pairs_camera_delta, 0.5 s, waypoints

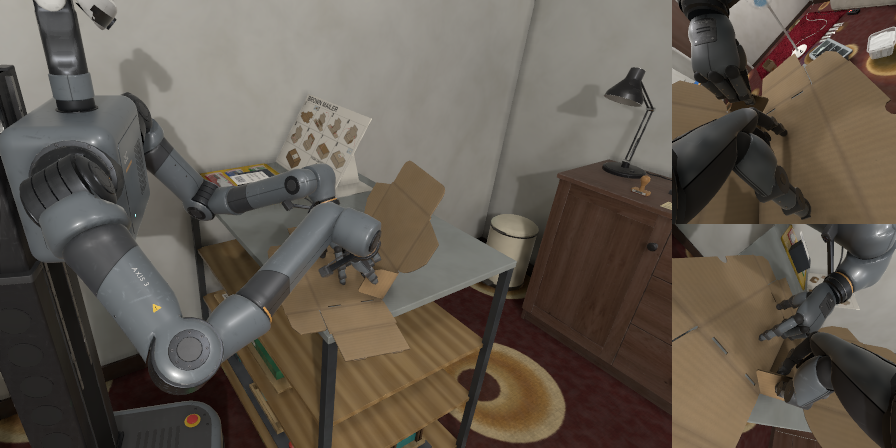R 80 119 995, 42 73 53, -27 -46 85, 0, tips 16 40 122, 24 55 123, 6 45 64, -14 43 56. L -2 105 1112, 0 83 55, -55 -46 69, 66, tips 17 13 122, 28 -97 126, 6 -44 75, -13 -40 67. Base. Camera 1447, 5 -89 -46

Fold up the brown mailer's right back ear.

R: position x=-21 y=+20 z=+4 rotation rx=+0.1 ry=-0.2 rz=+1.2 thumb thumb_x=+3 thumb_y=+9 thumb_z=-3 index index_x=-1 index_y=-8 index_z=-4 middle middle_x=+0 middle_y=+0 middle_z=+0 ring ring_x=+0 ring_y=-1 ring_z=+0 | L: position x=-1 y=+8 z=+9 rotation rx=+2.2 ry=-0.8 rz=+1.1 grip=-3 thumb thumb_x=+0 thumb_y=+0 thumb_z=+0 index index_x=-1 index_y=+6 index_z=+1 middle middle_x=+0 middle_y=+0 middle_z=+0 ring ring_x=+0 ring_y=+0 ring_z=+0 | base forward=+0 left=+0 turn_left=+0.0
